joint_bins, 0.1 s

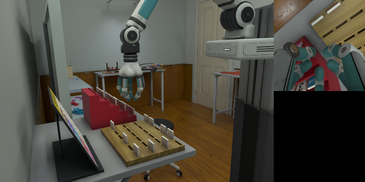R joints -13 42 104 0 33 -8, 572 120 114, 1 0 -100, 93 37 1, 30, tips 0 -23 146, 22 -7 146, 13 18 147, -13 19 146, -22 -7 146. Torso joints 879. Camera 596 968 324, -5 -98 -22, -100 6 -3

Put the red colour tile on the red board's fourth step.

122 128 136 128 120 134 49 128 128 128 128 128 128 128 128 128 128 128 128 128 128 128 128
